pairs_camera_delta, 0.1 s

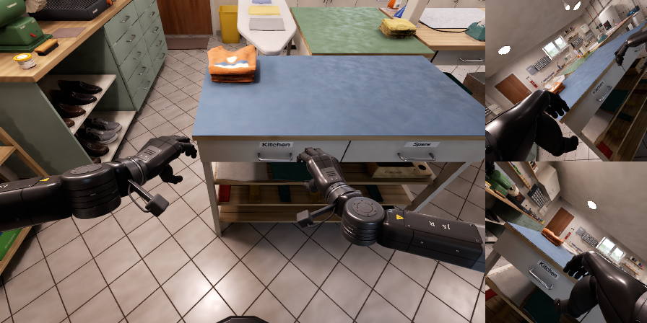R 169 30 637, -13 9 99, -17 -98 6, 54, tips 15 13 124, 21 82 125, 4 82 125, -13 82 121, -27 85 109. L -141 11 562, 21 28 94, -40 90 -18, 50, tips 15 -14 124, 21 -79 125, 4 -79 125, -12 -80 122, -28 -81 109. Base. Head 0 46. Camera 1387, 0 -67 -74

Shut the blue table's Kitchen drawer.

R: position x=+15 y=-1 z=-33 rotation rx=-2.9 ry=-1.8 rz=-2.7 grip=+4 thumb thumb_x=+0 thumb_y=-2 thumb_z=+0 index index_x=+0 index_y=+2 index_z=+0 middle middle_x=+0 middle_y=+2 middle_z=+0 ring ring_x=+0 ring_y=+2 ring_z=+0 little little_x=+0 little_y=+2 little_z=+0 | L: position x=+0 y=+0 z=+0 rotation rx=+0.1 ry=+0.0 rz=+0.0 grip=-1 thumb thumb_x=+0 thumb_y=+0 thumb_z=+0 index index_x=+0 index_y=+0 index_z=+0 middle middle_x=+0 middle_y=+0 middle_z=+0 ring ring_x=+0 ring_y=+0 ring_z=+0 little little_x=+0 little_y=+0 little_z=+0
